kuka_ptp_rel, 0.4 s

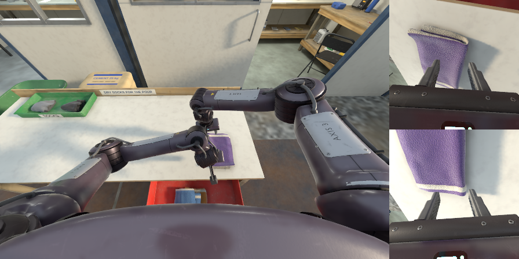R joints 88 9 -113 75 -75 -11 156, 537 -89 899, 17 -24 -95, -1 97 -25, 52. L joints 49 13 -79 102 -74 -56 162, 384 -90 899, 34 -24 -91, -1 97 -26, 52. Torso joints 806. Base. Head 0 54. Camera 129 -1 1507, 58 0 -82, 0 -100 0

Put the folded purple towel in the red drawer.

R: PTP_REL {A1 -3.70, A2 -1.07, A3 -1.25, A4 -3.37, A5 3.46, A6 -1.68, A7 -1.25}
L: PTP_REL {A1 -1.26, A2 0.68, A3 -4.04, A4 -3.07, A5 8.29, A6 -1.28, A7 -6.80}
